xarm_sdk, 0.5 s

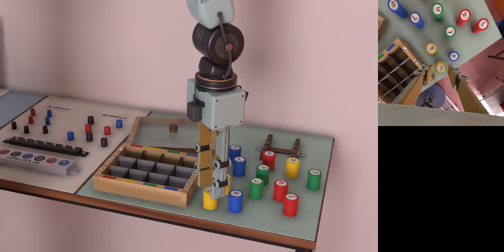R 597 317 67, 0 -1 -100, 58 -82 0, 50. Base. Camera 677 -787 740, -11 89 -43, 99 13 2
arm.set_servo_cartesian([596.8, 316.9, 66.8, 179.9, 0.3, 35.2])
arm.set_gripper_position(241)
base.move(0.0, 0.0, 0.0)

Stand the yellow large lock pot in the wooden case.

arm.set_servo_cartesian([596.5, 316.6, 60.0, 179.9, -0.2, 35.1])
arm.set_gripper_position(150)
base.move(-0.1, -0.1, 0.0)
